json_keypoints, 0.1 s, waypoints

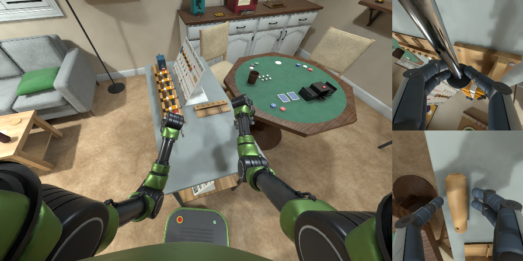R 681 -261 804, 1 -2 -100, -35 94 -2, 48, tips 0 -33 146, 12 32 147, -12 32 147. L 647 152 865, 70 -20 -69, -7 94 -35, 22, tips 0 20 146, 12 -19 146, -12 -19 147. Base. Camera 106 4 1543, 57 4 -82, 6 -100 0
{"right": {"points": [680.4, -259.3, 923.9, 693.1, -293.2, 804.6, 669.3, -229.4, 803.4], "thumb": [0.0, -33.4, 145.8], "index": [11.5, 32.2, 146.7], "middle": [-11.5, 31.6, 146.7]}, "left": {"points": [563.6, 176.0, 947.8, 645.8, 171.3, 858.0, 648.7, 132.1, 872.5], "thumb": [0.0, 20.2, 145.6], "index": [11.5, -18.6, 146.3], "middle": [-11.5, -19.1, 146.7]}, "base": [0.0, 0.0, 0.000]}

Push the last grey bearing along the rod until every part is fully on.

{"right": {"points": [680.1, -259.4, 924.2, 692.9, -292.9, 804.8, 669.0, -229.7, 803.7], "thumb": [0.0, -33.1, 146.0], "index": [11.5, 31.8, 146.6], "middle": [-11.5, 31.2, 146.7]}, "left": {"points": [639.1, 204.4, 948.9, 721.0, 199.5, 859.0, 724.0, 160.8, 873.3], "thumb": [0.0, 20.4, 145.7], "index": [11.5, -18.8, 146.3], "middle": [-11.5, -19.2, 147.0]}, "base": [0.0, -0.1, 0.000]}
